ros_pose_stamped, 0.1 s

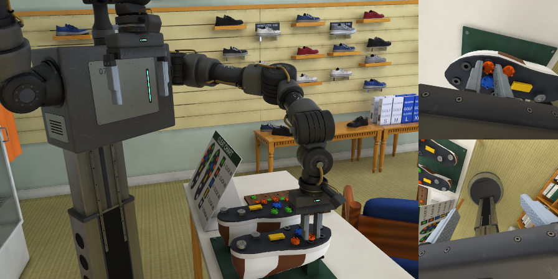R 366 -125 1355, 0 0 -100, 0 -100 0, 110. L 616 178 963, 0 0 -100, -63 -78 0, 21. Base. Camera 908 -529 1442, -64 72 -28, 76 65 -5
right_pose: {position: {x: 0.3658, y: -0.1249, z: 1.3554}, orientation: {x: -1.000, y: 0.000, z: 0.000, w: 0.000}}
right_gripper: {position: 0.1100}
left_pose: {position: {x: 0.6161, y: 0.1776, z: 0.9633}, orientation: {x: -0.943, y: 0.334, z: 0.000, w: 0.002}}
left_gripper: {position: 0.0207}
base: {forward: 0.0000, left: 0.0000, turn_left: 0.000}

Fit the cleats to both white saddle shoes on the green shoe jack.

right_pose: {position: {x: 0.3659, y: -0.1250, z: 1.3554}, orientation: {x: -1.000, y: 0.000, z: 0.000, w: 0.000}}
left_pose: {position: {x: 0.6156, y: 0.1777, z: 0.9623}, orientation: {x: -0.943, y: 0.334, z: 0.000, w: 0.002}}
left_gripper: {position: 0.0000}
base: {forward: 0.0000, left: 0.0001, turn_left: 0.000}
